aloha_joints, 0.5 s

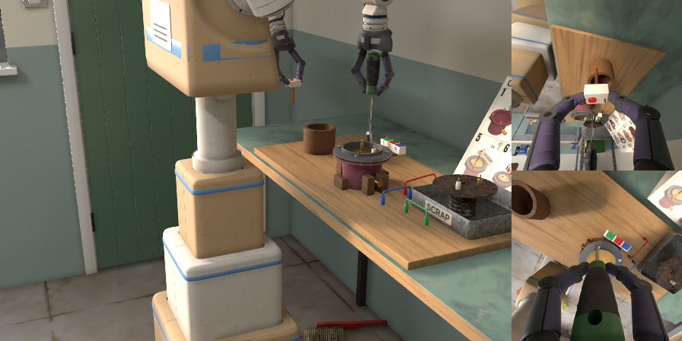R joints 119 -1 -126 93 -51 26 -116, 389 -77 252, 0 2 -100, 51 -86 -2, 20, tips 0 -18 145, 0 19 146. L joints 84 71 -91 123 -59 6 -23, 331 271 218, 13 -47 -88, 97 26 0, 31, tips 0 24 146, 0 -23 146. Torso joints 628. Base. Camera -442 -1405 591, 34 88 -34, 93 -37 -1
[1.463, 1.241, -1.588, 2.155, -1.025, 0.097, -0.399, 0.24, 0.000, 0.024, 0.146, 0.000, -0.023, 0.146, 2.077, -0.023, -2.194, 1.624, -0.887, 0.462, -2.021, 0.16, 0.000, -0.018, 0.145, 0.000, 0.019, 0.146, 0.628, 0.000, 0.000, 0.000]

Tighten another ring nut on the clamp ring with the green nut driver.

[1.463, 1.241, -1.587, 2.157, -1.025, 0.096, -0.397, 0.12, 0.000, 0.012, 0.142, 0.000, -0.007, 0.141, 2.077, -0.028, -2.191, 1.632, -0.893, 0.452, -2.004, 0.04, 0.000, 0.007, 0.133, 0.000, -0.017, 0.127, 0.628, 0.000, 0.000, 0.000]
